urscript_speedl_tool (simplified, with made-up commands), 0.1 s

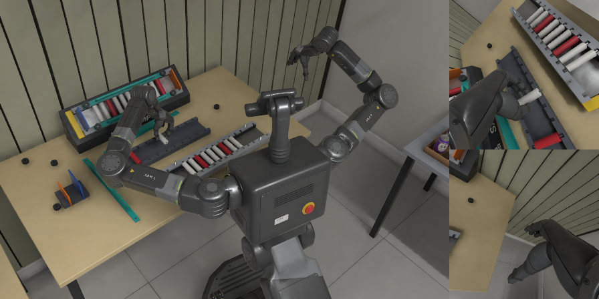R 330 993 1440, 0 100 0, -46 0 89, 96, tips 15 -12 123, 21 106 124, 4 106 125, -13 107 122, -28 104 102. L -210 1161 1209, -22 96 -18, -74 -29 -61, 14, tips 15 -33 124, 23 -62 125, 7 -62 125, -10 -41 57, -22 -41 52. Base. Camera 1260, 2 71 70, 100 -3 0

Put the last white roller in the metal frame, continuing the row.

right: speedl(in_tool([0.000, 0.000, 0.000, 0.00, 0.00, 0.00]), a=5)
right: rq_move(0)
right: set_thumb([0.000, 0.000, 0.000])
right: set_index([0.000, 0.000, 0.000])
right: set_middle([0.000, 0.000, 0.000])
right: set_ring([0.000, 0.000, 0.000])
right: set_little([0.000, 0.000, 0.000])
left: speedl(in_tool([0.113, -0.205, -0.051, -0.23, -0.03, -0.01]), a=5)
left: rq_move(255)
left: set_thumb([0.000, 0.000, 0.000])
left: set_index([0.000, 0.000, 0.000])
left: set_middle([0.000, 0.000, 0.000])
left: set_ring([0.000, 0.000, 0.000])
left: set_little([0.000, 0.000, 0.000])
set_base([0.000, 0.000, 0.00])
